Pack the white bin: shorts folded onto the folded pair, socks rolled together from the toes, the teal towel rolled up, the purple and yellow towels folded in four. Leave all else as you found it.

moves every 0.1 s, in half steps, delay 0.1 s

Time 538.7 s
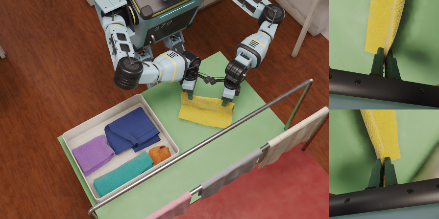C560 R514873476505597476476478405005e453786450 L550873466485597481524522594005e601814539

R511540540489500504500 L512542542490500502500
R510540542488500503500 L512540542489500504500
R512538542488500501500 L513538545489500504500
R513536543490500502500e562528532 L512536547490500502500
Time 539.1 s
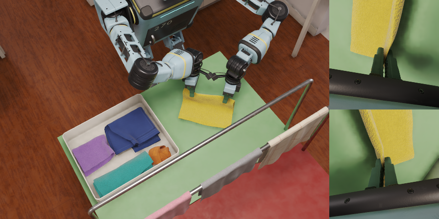C560 R516883485502595469477470407005e466793454 L552883475483595474524530593005e608820550

R513534545489500504500 L512534547490500502500
R512532547488500503500 L512534547490500502500
R512530547488498501500 L512532547489502504500
R510522537490498502500 L511522540490502502500
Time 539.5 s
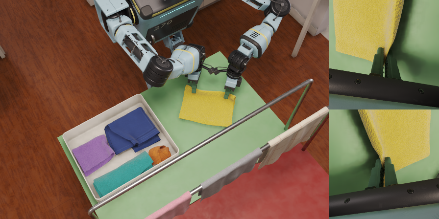C560 R519890496500592462477463410005e480800462 L555890486481592467523537590005e613824562

R507514527493500501500 L508514530493500501500
R505508513 L504508515
hold
hold
